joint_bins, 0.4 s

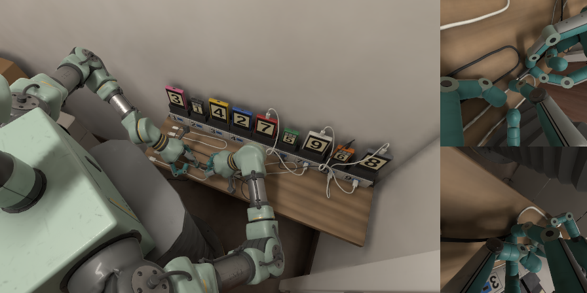R joints 36 16 -58 89 103 -97 -39, 365 53 813, -33 54 -78, -41 66 63, 13, tips 0 28 102, 8 0 141, -7 0 141. L joints 52 52 -110 126 12 -42 -114, 336 99 814, 35 -58 -73, 39 -62 68, 10, tips 0 0 147, 16 -10 108, -17 -10 109. Torso joints 449. Base. Camera 169 -295 1705, 28 39 -88, 75 -66 -5

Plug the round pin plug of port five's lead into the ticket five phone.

128 128 128 128 128 128 128 1 128 128 126 128 129 129 127 129 129 128 128 128 128 128 128 128 19 128 128 128 128 128 128 128 128 128 128 128 128 128
